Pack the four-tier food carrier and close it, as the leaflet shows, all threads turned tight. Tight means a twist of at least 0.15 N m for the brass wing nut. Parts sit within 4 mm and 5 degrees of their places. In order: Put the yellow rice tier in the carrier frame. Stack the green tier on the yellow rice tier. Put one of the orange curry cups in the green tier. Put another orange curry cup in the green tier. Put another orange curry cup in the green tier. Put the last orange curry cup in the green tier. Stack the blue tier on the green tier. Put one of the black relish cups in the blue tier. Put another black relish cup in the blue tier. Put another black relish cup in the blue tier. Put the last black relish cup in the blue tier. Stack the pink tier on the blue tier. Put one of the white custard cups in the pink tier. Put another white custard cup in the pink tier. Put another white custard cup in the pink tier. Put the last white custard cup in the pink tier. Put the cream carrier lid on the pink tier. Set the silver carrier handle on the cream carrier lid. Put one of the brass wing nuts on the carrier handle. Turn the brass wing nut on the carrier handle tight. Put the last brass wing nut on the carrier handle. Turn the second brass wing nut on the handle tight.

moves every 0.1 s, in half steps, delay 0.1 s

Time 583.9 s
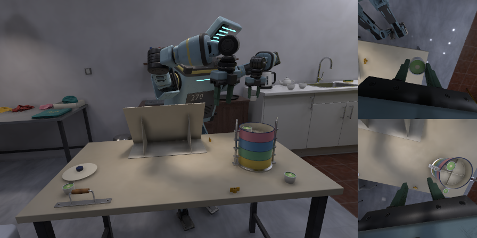C516 R535543431495599513589499545050e472498462 L614559540500599513600500496039e664503591

B509473434
B509472430
B510472429
B510473431
B509475436
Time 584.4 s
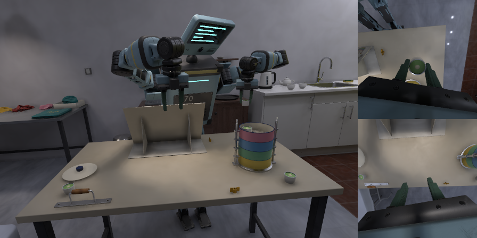C516 R483543422498599514598499520050e430498469 L588559506504599513595500470039e650503542

L501500502 B508478444
B506482456
B505487469
B503493482
hold
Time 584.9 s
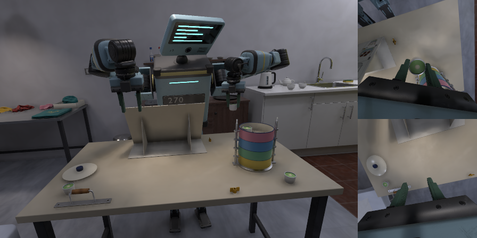C516 R452543423501599514600498505050e408498478 L569559491506599512590500456039e636503517

hold
hold
hold
hold
hold
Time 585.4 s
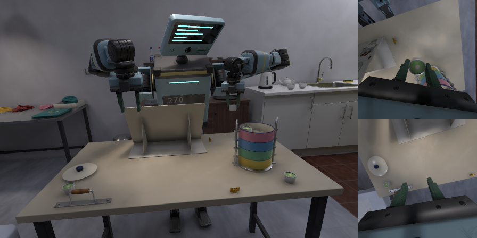C516 R453543423500599514600499505050e408498478 L569559491506599512590500456039e637503517

hold
hold
L502498492500492500500
L502496482500482500500
L502494467500468500500
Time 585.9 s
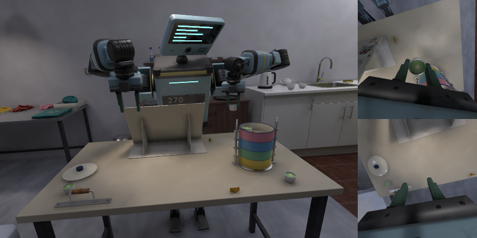C516 R453543423500599514600499505050e408498478 L569559489505599513592500462039e636503517

L502492454500452500500
L502492447500434500500e493492493
L503492444500424500500e490488492
L503490442499420498500e493490493
L503492444499420498500e492492491
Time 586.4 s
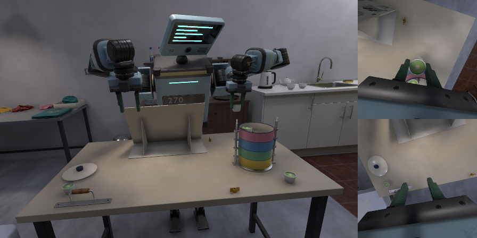C516 R453543423500599514600499505050e408498478 L570557475497599513597500523039e634501514

L502494447500420500500e493494493
L503494449500420500500e493494493
L503494449500418500500e492488496
L503494449500418500500
L503496449500420500500
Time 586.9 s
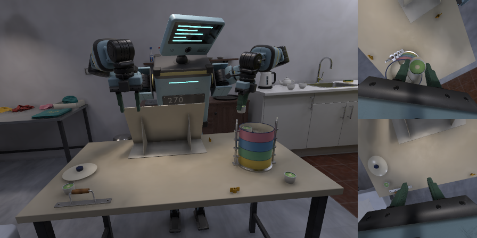C516 R453543423500599514600499505050e408498478 L571555460488599507553500585039e632499512

L505498448500420500500e488490489
L504500446500418500500e485486489
L506502445500418500500e481488484
L506508442500420500500e480490482
L506512442500422500500e478490479
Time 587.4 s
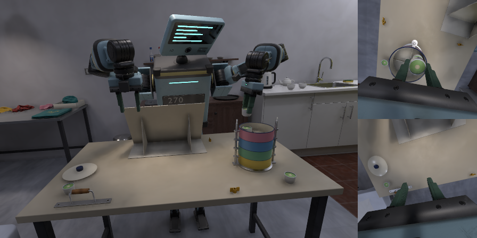C516 R453543423500599514600499505050e408498478 L573556445486599497478500598039e628496508

L506522449500430500500e480496478
L504528461500442500500
L504528478500460500500
L502520492500476500500
L502510499
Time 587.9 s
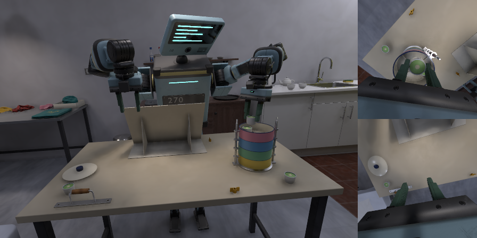C516 R453543423500599514600499505050e408498478 L574562436489599491436500577039e624496504

hold
L500500500
hold
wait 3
L502510499499498498500
L506524498
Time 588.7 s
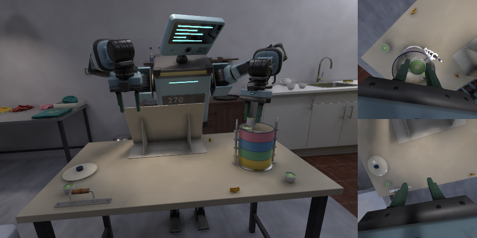C516 R453543423500599514600499505050e408498478 L574563436490599491435500576039e624497504

L504542499
L503552498
L502550499
L501542502
L499528503
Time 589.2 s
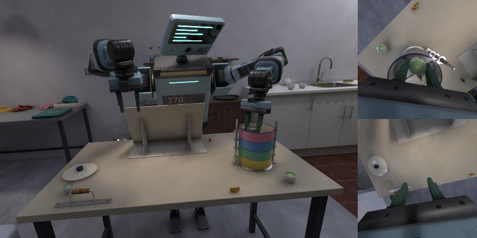C516 R453543423500599514600499505050e408498478 L575576436490599491435500576039e625502502

L500518500
hold
L500502500
L500500500
hold
L500500500500500500511
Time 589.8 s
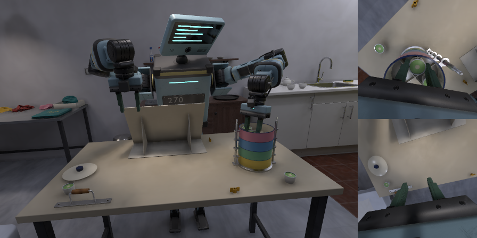C516 R453543423500599514600499505050e408498478 L575578436490599491435501576039e625503502

hold
hold
hold
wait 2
R493506497500506500512 L500484500
R483514497500514500500 L500466500
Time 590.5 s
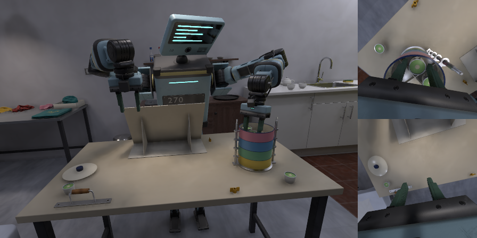C516 R452543423501599514600499503051e408498478 L575577436490599491435501576050e625503502

R468526493500528500500 L502444499
R458536488500542500500 L508428497e497468514
R446546486500556500500 L529416489
R440552483500570500500 L550410485
R440552483500576500500 L562412481
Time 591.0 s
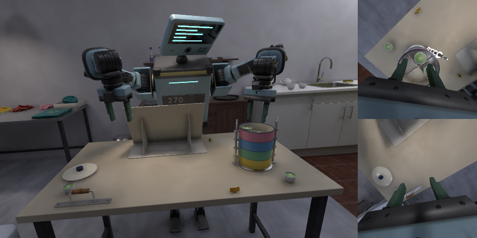C516 R440554420507599513591499459062e399504480 L581557434490599491435500576050e626497506

R443550484500578500500e464520515 L562420481
R445548484500578500500e469516514 L549442486
R447546483500578500500e471514515 L530464491
R448548485501580502500 L515488497
R448540485498580501500 L503494498499500498500
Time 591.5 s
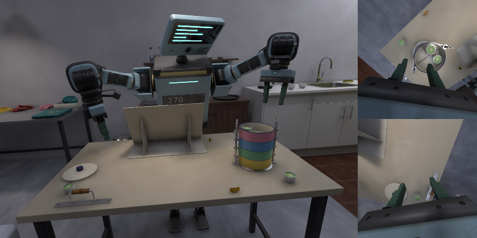C516 R425567415514599506538500408062e391509484 L592543431489599491435500576050e627494508

R448542485500578500500
R447544483500578500500
R447546483500580500500e484514509
R445546484500580500500e487508509
R443544484498578501500e489512505
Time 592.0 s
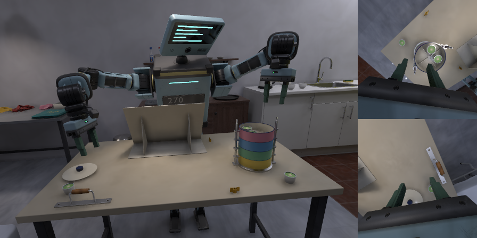C516 R410580411514599496464501407062e386513488 L592543431490599490435501576050e626494508

R440546483499578503500
R437552483500578500500
R437554483500574500500
R441546482500562500500
R451540485500548500500
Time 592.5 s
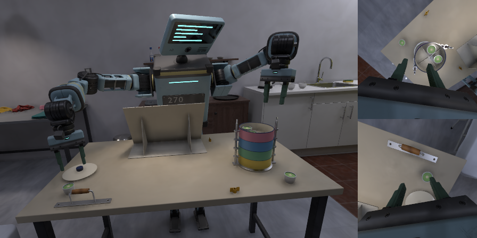C516 R393593406508599488412502452062e385520487 L592543431490599490435501576050e626494508

R465528492498532501500
R479516495498518501500
R489508498501508502500
hold
R500500500500500500500
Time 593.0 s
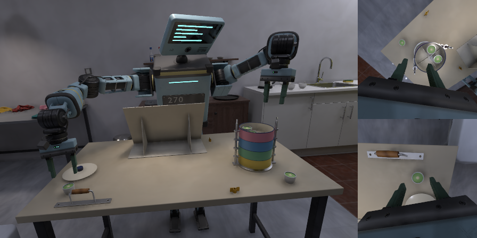C516 R388598405505599487405501467062e386522486 L592543431490599490435501576050e626494508

hold
hold
hold
hold
R500510500
R502524499
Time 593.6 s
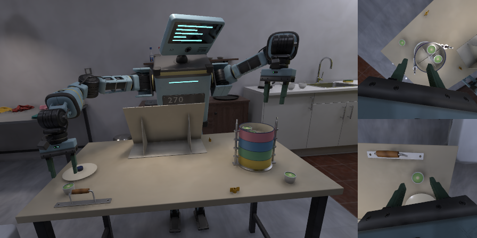C516 R388598405506599487405501467062e386523486 L592543431490599490435501576050e626494508

R502542499
R502554499
R502552499
R502542499
R500530500
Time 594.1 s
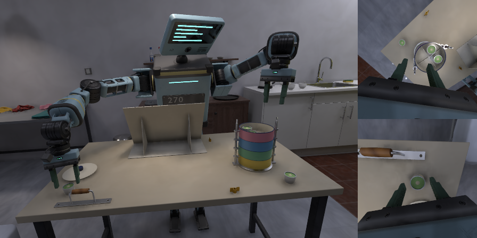C516 R388611404506599487405501467062e389530484 L592543431490599490435501576050e626494508

R500520500
R500510500
hold
hold
R500500500498500501475
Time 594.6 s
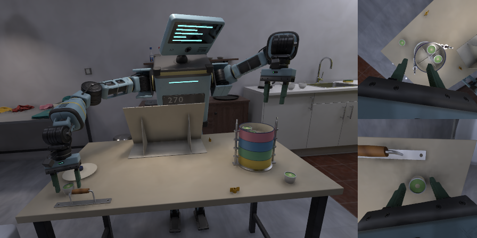C516 R388614405506599487405501467062e389531483 L592543431490599490435501576050e626494508

hold
R500500500500500500500
hold
R500500500500500500496
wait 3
R500488500
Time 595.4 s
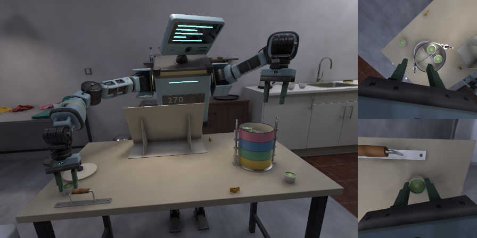C516 R388614405505599487405501467039e389531484 L592543431490599490435501576050e626494508

R500474500
R500452500e492468506
R498432501e489460508
R501410502e488450514
R501400502
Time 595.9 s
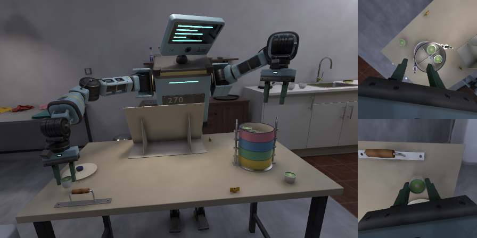C516 R388601405505599487405500467039e386522486 L592543431490599490435501576050e626494508

R498406501
R500422500
R500446500
R500468500
R500486500
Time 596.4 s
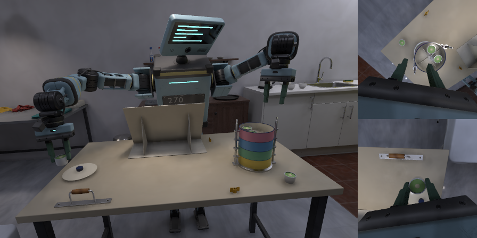C516 R388580405505599487406501467039e385514488 L592543431490599490435501576050e626494508

hold
hold
hold
B500502502
B499506506
B498512511
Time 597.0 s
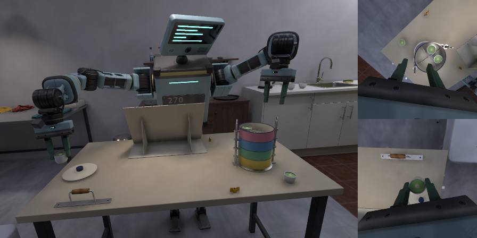C516 R389579404505599487406501467039e387514488 L593543431490599490435501576050e628494509

B498519517
B497524523
B496529527
B496532529
B496533531
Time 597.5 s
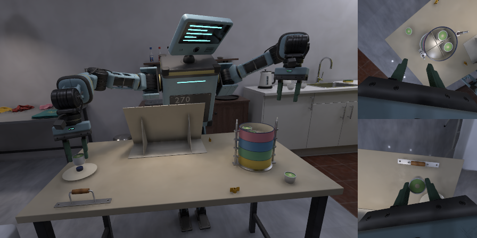C516 R415579398506599487409501459039e408514480 L616543442491599490429501570050e646494524

B496533532
B496533531
B496531529
B496528526
B497524522
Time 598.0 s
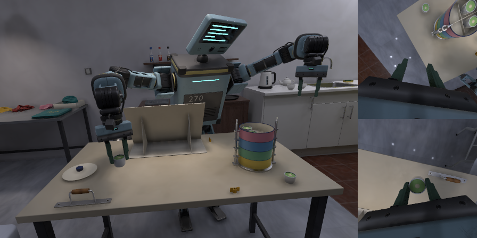C516 R453579393508599488414500449039e435514474 L648543460492599489421501561050e667494544

B498518517
B498512512
B499506506
hold
hold
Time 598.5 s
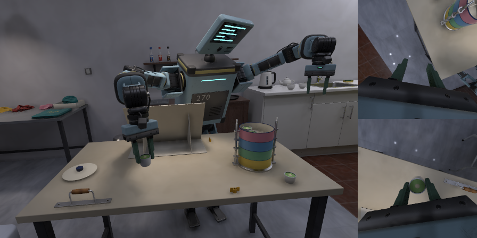C516 R469579393508599488417500445039e445514473 L660543469493599488418501557050e674494552

hold
hold
hold
R513496505
R528494509500498500500
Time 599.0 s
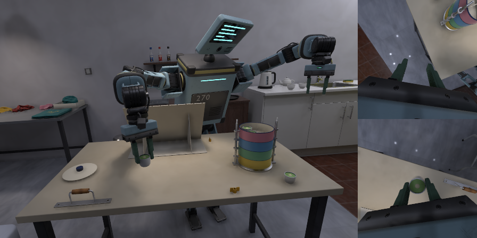C516 R469579392508599489417501445039e445514473 L660543468493599488418501557050e674494552

R554486518
R580480527500496500500
R597476535500494500500
R607476538500492500500
R609474538500492500500e533470492
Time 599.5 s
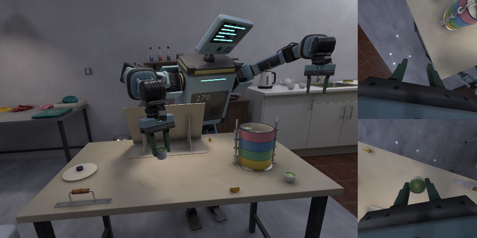C516 R488575400509599489419500442039e447509472 L660543468493599488418501557050e674494552

R609474538500492500500e541470489
R609474538502492499500e547474487
R611478540502492499500e551478486
R609474538499490498500e555474488
R609478538500490500500
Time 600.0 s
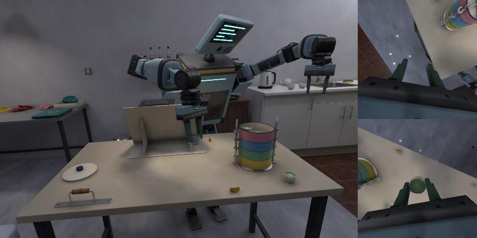C516 R519567410510599490424501435039e461501469 L660543468493599488418501557050e674494552

R611478540500492500500
R612476539500492500500
R609480538500490500500
R609482538499490498500
R611482540499492498500e586486501
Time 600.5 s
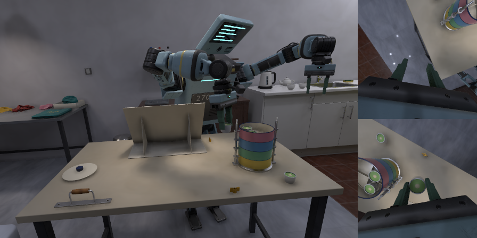C516 R549562422510599490430500429039e481497467 L660543468493599488418501557050e674494552

R611484540500492500500
R612486539500492500500
R609494538502492499500
R599502534499494498500
R581512529499496498500
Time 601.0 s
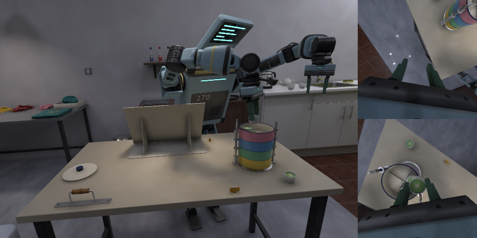C516 R580558433511599492435501424039e506498470 L660543468493599488418501557050e674494552

R553518519
R526520509500498500500
R508514502
hold
hold
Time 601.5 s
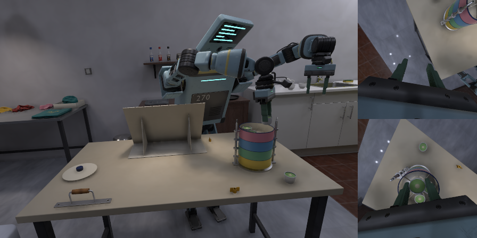C516 R590563436511599492437501423039e513501471 L660543468493599488418501557050e674494552

hold
hold
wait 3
R501512504
R503526508
R503544505
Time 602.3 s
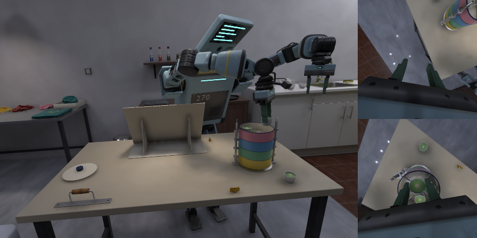C516 R590565437511599491437501423039e513502471 L660543468493599488418501557050e674494552

R502556503
R501554502e504520495
R500542500e508514497
R500528500
R500520500
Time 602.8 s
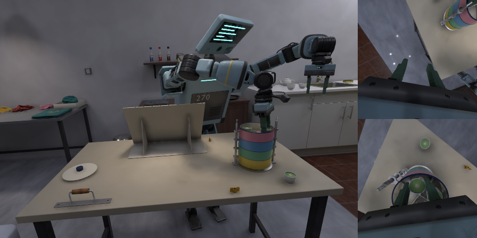C516 R590578437511599492437501423039e514507469 L660543468493599488418501557050e674494552

hold
R500502500
hold
hold
R500500500500500500511
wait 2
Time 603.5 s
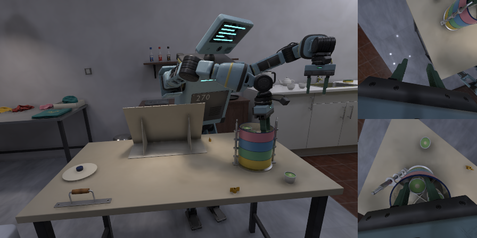C516 R590579437511599492437501423048e514507469 L660543468493599488418501557050e674494552

hold
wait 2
R500486500
R500472500
R500454500
R497444499
